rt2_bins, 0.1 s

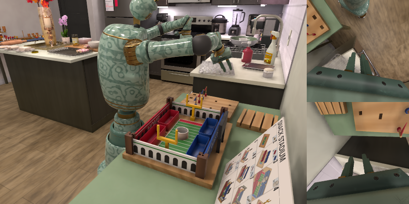R 621 -71 229, 54 12 -83, -78 43 -45, 26. L 429 266 266, -1 -1 -100, -25 97 0, 15. Base. Camera 111 -1271 566, 5 91 -41, 100 -6 0

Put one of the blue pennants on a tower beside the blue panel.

0 115 129 127 130 144 116 195 128 128 128 128 128 128 219 128 128 128
